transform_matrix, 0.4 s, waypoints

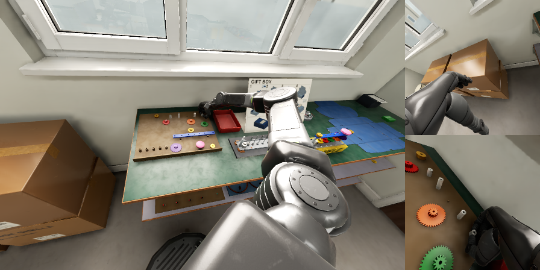R 563 -589 1, 9 5 -99, 99 -11 8, 1, tips 17 34 105, 19 57 107, 6 44 72, -10 40 64, -21 39 58. L 452 241 248, 0 0 -100, -100 0 0, 96, tips 15 12 123, 21 -106 124, 4 -106 125, -13 -107 122, -28 -104 102. Base. Head -46 41. Camera 123 -61 559, 42 -54 -73, -71 -70 10
right matrix: 0.106 0.990 0.088 0.563 0.993 -0.110 0.048 -0.589 0.057 0.082 -0.995 0.001; gripper: 0.001; thumb: 0.017 0.034 0.105; index: 0.019 0.057 0.107; middle: 0.006 0.044 0.072; ring: -0.010 0.040 0.064; little: -0.021 0.039 0.058
left matrix: 0.000 -1.000 -0.002 0.452 -1.000 0.000 0.001 0.241 -0.001 0.002 -1.000 0.248; gripper: 0.096; thumb: 0.015 0.012 0.123; index: 0.021 -0.106 0.124; middle: 0.004 -0.106 0.125; ring: -0.013 -0.107 0.122; little: -0.028 -0.104 0.102
base: 0.000 0.000 0.000
head: -0.798 0.721

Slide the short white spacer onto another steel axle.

right matrix: 0.106 0.990 0.089 0.563 0.993 -0.111 0.048 -0.590 0.057 0.083 -0.995 0.011; gripper: 0.000; thumb: 0.019 0.041 0.103; index: 0.020 0.052 0.105; middle: 0.006 0.044 0.067; ring: -0.010 0.040 0.059; little: -0.020 0.039 0.055
left matrix: 0.000 -1.000 -0.001 0.452 -1.000 0.000 0.000 0.241 0.000 0.001 -1.000 0.248
